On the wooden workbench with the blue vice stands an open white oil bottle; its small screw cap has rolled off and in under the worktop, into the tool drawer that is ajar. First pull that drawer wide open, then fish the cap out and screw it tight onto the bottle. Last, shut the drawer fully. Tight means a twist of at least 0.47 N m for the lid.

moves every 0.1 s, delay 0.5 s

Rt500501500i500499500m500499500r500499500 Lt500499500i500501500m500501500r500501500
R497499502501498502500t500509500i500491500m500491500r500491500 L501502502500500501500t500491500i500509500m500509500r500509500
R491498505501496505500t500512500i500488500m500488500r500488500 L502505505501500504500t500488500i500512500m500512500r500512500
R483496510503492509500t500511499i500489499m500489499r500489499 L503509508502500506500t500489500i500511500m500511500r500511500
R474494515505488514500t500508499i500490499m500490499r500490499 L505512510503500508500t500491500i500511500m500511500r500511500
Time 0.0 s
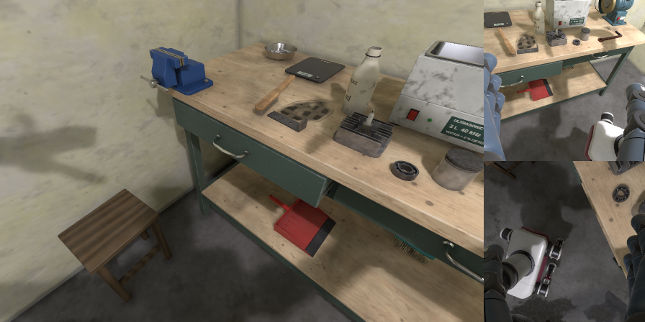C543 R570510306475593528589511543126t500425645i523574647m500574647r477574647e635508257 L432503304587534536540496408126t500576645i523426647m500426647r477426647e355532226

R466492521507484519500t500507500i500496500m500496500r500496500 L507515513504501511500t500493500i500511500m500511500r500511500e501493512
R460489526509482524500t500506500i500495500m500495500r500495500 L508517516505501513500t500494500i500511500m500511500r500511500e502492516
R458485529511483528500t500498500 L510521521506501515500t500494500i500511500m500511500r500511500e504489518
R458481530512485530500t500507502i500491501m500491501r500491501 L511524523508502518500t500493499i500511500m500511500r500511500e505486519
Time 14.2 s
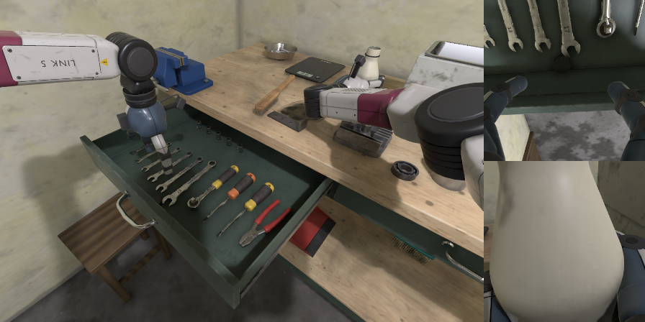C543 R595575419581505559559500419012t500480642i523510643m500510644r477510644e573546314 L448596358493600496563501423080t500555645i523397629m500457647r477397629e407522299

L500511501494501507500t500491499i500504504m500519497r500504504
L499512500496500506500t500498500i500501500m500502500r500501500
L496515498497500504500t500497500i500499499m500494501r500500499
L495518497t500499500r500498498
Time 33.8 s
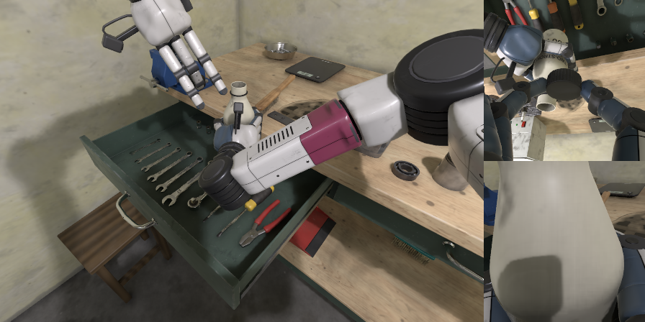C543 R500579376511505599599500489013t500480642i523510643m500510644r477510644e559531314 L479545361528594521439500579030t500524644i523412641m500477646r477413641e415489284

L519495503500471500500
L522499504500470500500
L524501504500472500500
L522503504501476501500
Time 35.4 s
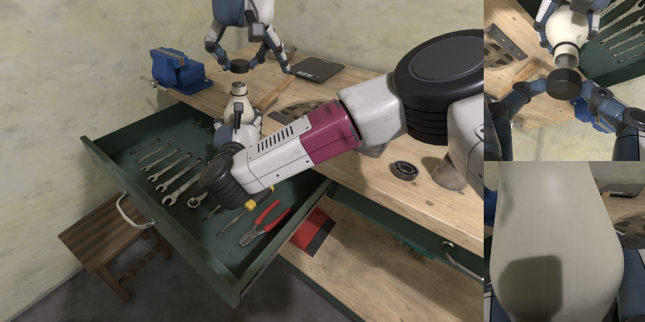C543 R500579377511505599599500489012t500480642i523511644m500510643r477510644e559531314 L499541365495594535401500486031t500525644i523413641m500476646r477415642e452482283

L499505500
L499505500
L499505500
L500505500
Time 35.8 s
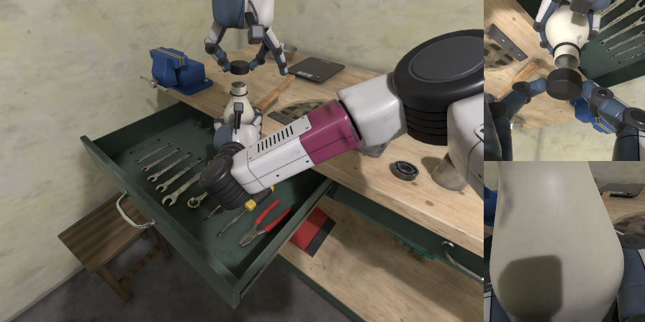C543 R500579377511505599599500489012t500480642i523511644m500510643r477510644e559531314 L499543365495594535401500486031t500525644i523418644m500476646r477416643e452483283

L500505500
L500505500
L499505499
L500505499
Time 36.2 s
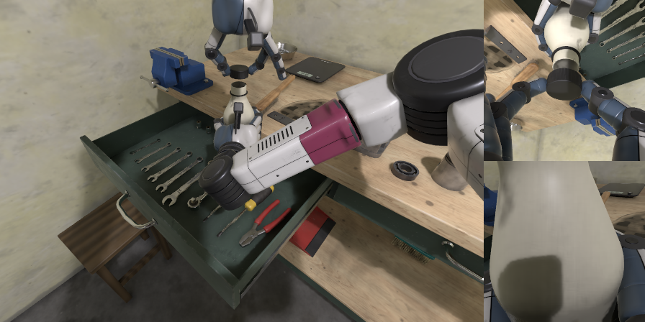C543 R500579377511505599599500489012t500480642i523511644m500510643r477510644e559531314 L499545365495594535401500486031t500525644i523418644m500476646r477416643e452483283

L500505500
L500505500
L500505500
L500505500
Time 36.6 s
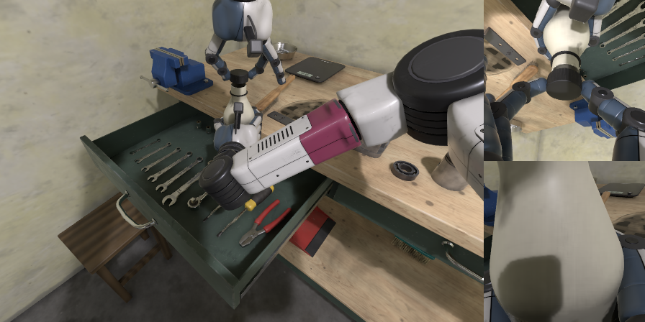C543 R500579377511505599599500489012t500480642i523511644m500510643r477510644e559531314 L499547365495594535401500486031t500525644i523418644m500476646r477416643e452483283

L500506500
L500506499
L500505499
L500504499
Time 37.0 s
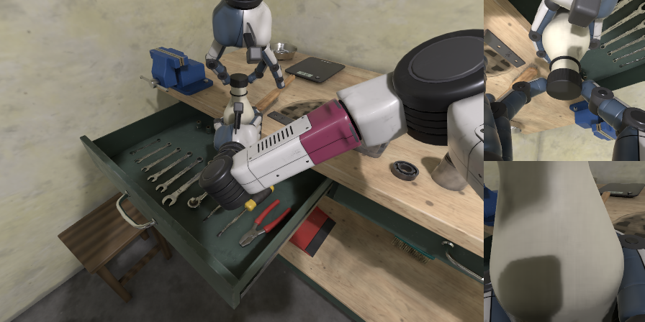C543 R500579377511505599599500489012t500480642i523511644m500510643r477510644e559531314 L499549365495594535401500486031t500525644i523418644m500476646r477416643e452484284

L500504500t500488497m500519494r500495497
L500504500t500485495m500523492
Lt500482494m500526490
Lt500480493m500530488
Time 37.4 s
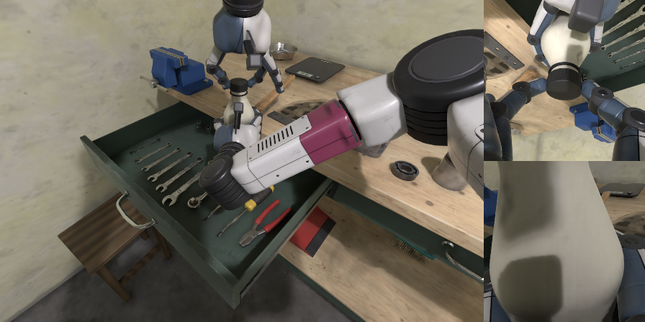C543 R500579377511505599599500489012t500480642i523511644m500510643r477510644e559532314 L499551365495594535401500486031t500525644i523418644m500476646r477416643e452484284

R500499500 L500500500500500500500t500477491m500534484
L500500500m500535484
R500500499499500500500 Lt500476491
hold
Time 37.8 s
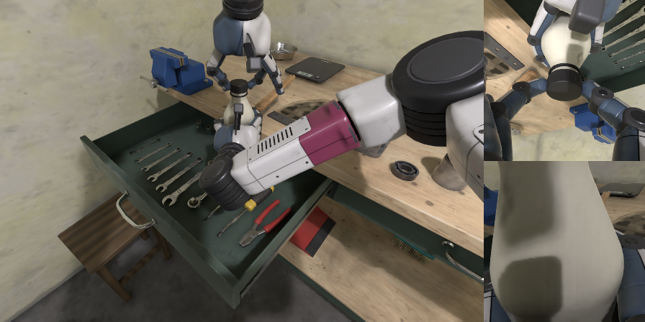C543 R500580377511505599599500488012t500480642i523511644m500510643r477510644e559532314 L499552365495593535401500486031t500525644i523418644m500477645r477412641e452484284

hold
hold
Lt500481493m500528489
R500499500 Lt500490499i500501500m500516496r500502501
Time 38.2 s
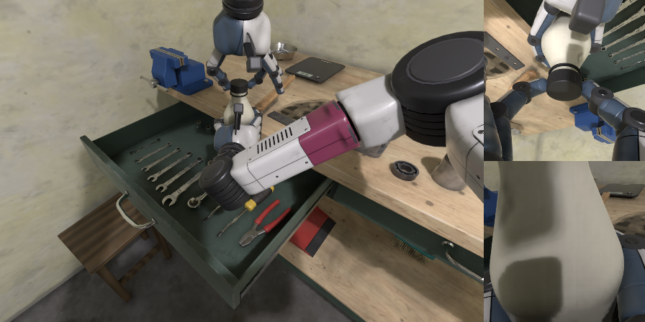C543 R500580377512505599599500488012t500480642i523511644m500510643r477510644e559532314 L499552365495593535401501485030t500525644i523418644m500477645r477412641e452484284

Lt500514506i500504501m500497503r500507503
Rt500518493i500493497m500495499r500495499 Lt500539504i500506502m500462504r500512505
Lt500546500i500506502m500452501r500506502
Lt500538496m500466500r500502500
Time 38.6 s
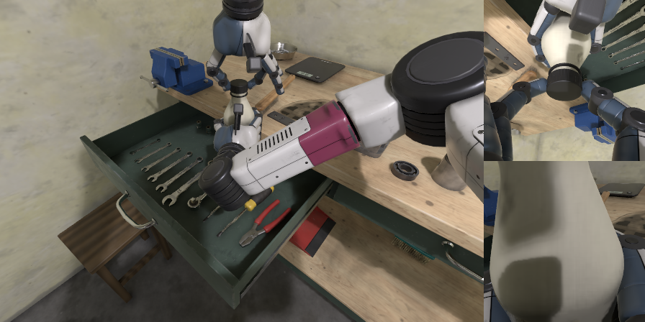C543 R500580377512505599599500488012t500480642i523511644m500510643r477510644e559532314 L499552365495593535401500486030t500525644i523418644m500477645r477412641e452484284

Ri500495499 Lt500520496m500482496r500500499
Lt500510497m500491497r500497498
Lt500506497r500498498
Lt500498498i500506500m500502498r500502496
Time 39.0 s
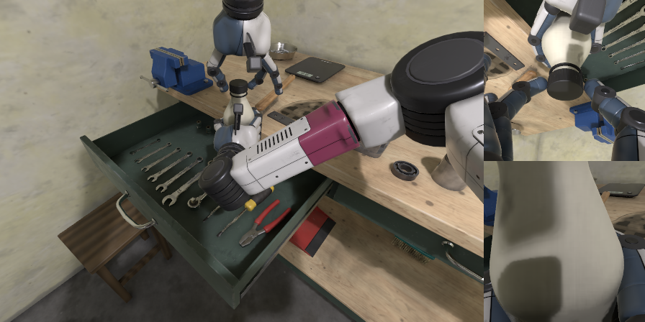C543 R500580377512505599599500488012t500480642i523510643m500510644r477510644e559532314 L499552365495593535401500486071t500546650i523423646m500457651r477424648e452484284

L500500499499500500500t500490499i500512500m500510499r500508496
L500500500498500500500t500489499i500512500m500511499
L500499500497499500500t500490500i500511500m500511500r500505498
L500499501496499499500t500492500i500511500m500512500r500510499
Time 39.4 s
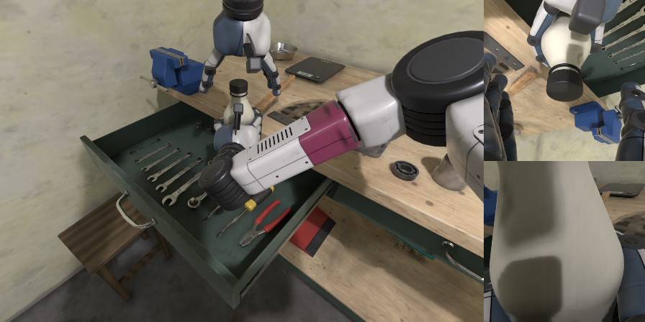C543 R500580377512505599599500488012t500480642i523510643m500510644r477511644e559532314 L499552365495593535401500486126t500573646i523426646m500429648r477430650e452484284

L500499500496499499500t500494500i500511500m500512500r500511500
L500500501495500499500t500494500i500511500m500512500r500511500
L500500501495500499500t500493499i500512500m500512500r500512500
L500500501494499499500t500492499i500512500m500512500r500512500
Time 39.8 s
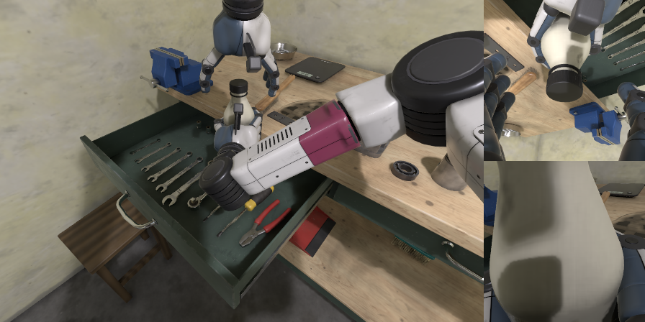C543 R500580377512505599599500488012t500480642i523510643m500510644r477511644e559532314 L499552365495594533401500486108t500564645i523438647m500439647r477439647e452485285

L500500500494499499500t500492500i500512500m500512500r500512500
L500500500495499499500t500491500i500511500m500510500r500512500
L500500501495500500500t500490500i500505500m500505500r500505500
L500499501495500500500t500489500i500505500m500503500r500505500
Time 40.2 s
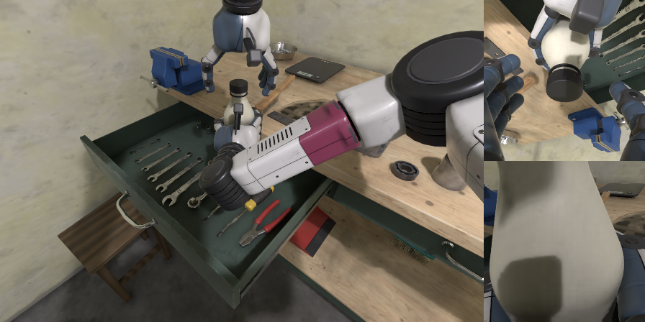C543 R500580377512505599599500488012t500480642i523510643m500510644r477511644e559532314 L499552366496596526401501485083t500556645i523453647m500455647r477452647e452488288

Re501500500 L500500501495499499500t500490500m500502500e502514510
L500500501495499499500t500499500i500501500m500501500r500501500
L499500502494499499500t500493499i500505499m500506499r500506499
L500499501494499499500t500495500i500501500m500501500r500501500
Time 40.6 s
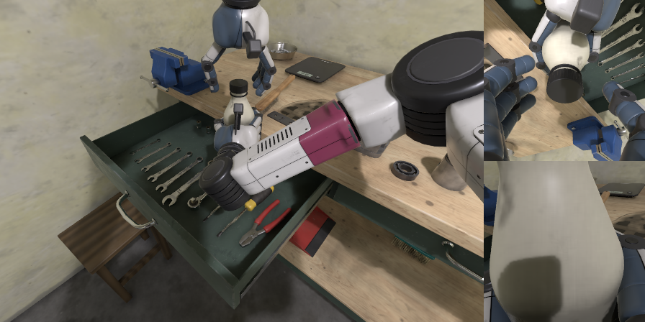C543 R500580377512505599599500488012t500480642i523510643m500510644r477511644e559532314 L499552366497598518401500484062t500546645i523466647m500467647r477465647e454492291

L501500501495499499500
L500500501495500499500t500496499i500501500m500501500r500501500
L500500500496500500500t500498500i500499500m500499500r500499500e507516508
L500500500496499500500
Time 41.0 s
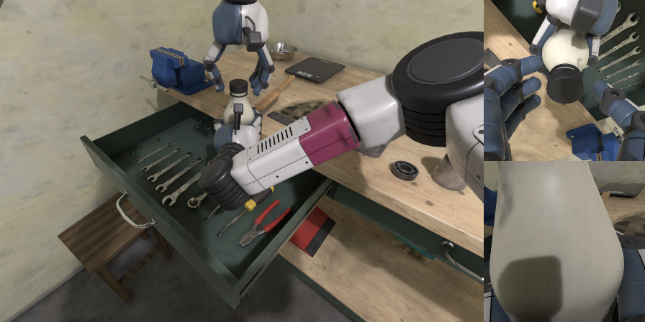C543 R500580377512505599599500488012t500480642i523510643m500510644r477511644e559532314 L498552366498599510402500482052t500539645i523469647m500469646r477468647e455498294

hold
L500500500498500500500m500499500
hold
L500500500500500500500
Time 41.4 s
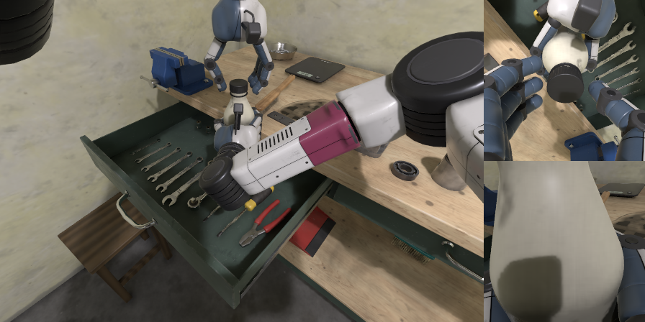C543 R500580377512505599599500488012t500480642i523510643m500510644r477511644e559532314 L499552366500600503402500482046t500534645i523470647m500470646r477469647e459504297

hold
hold
Lt500495500i500505500m500505500r500505500
hold
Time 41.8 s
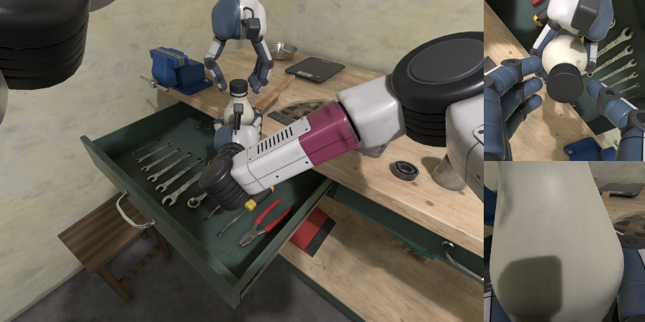C543 R500580377512505599599500488012t500480642i523510643m500510644r477511644e559532314 L498552366500600500402500481047t500533645i523469647m500469646r477469647e461508298

Ri500496499m500494498r500493498 Lt500495500i500505500m500505500r500505500
Lt500495500i500505500m500505500r500505500
Lt500495500i500505500m500505500r500505500
Lt500495500i500505500m500505500r500505500
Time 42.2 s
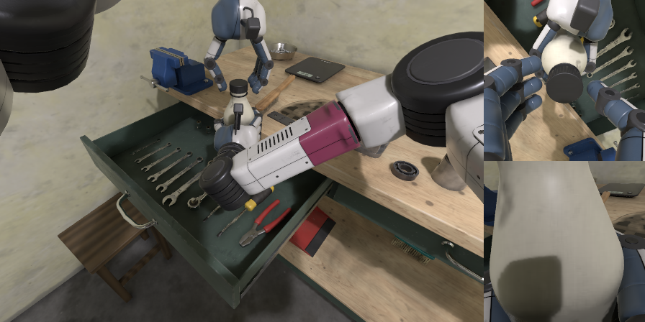C543 R500580377512505599599500488012t500480642i523510643m500510644r477511644e559532314 L498552366500600500402500481047t500533645i523469647m500469646r477469647e461507298

Lt500501500i500505500m500499500r500505500
Lt500501500i500505500m500499500r500505500
Li500505500r500505500
Li500505500r500505500
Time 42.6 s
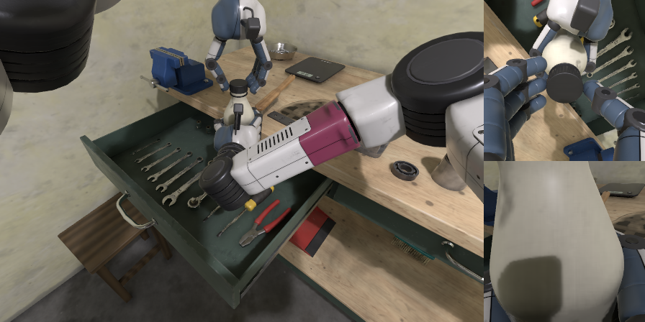C543 R500580377512505599599500488012t500480642i523510643m500510643r477511644e559532314 L498552366500600500402500481035t500528645i523475647m500475647r477475647e461507298

Li500505500r500505500
Li500505500r500505500
Li500505500r500505500
Li500505500r500505500
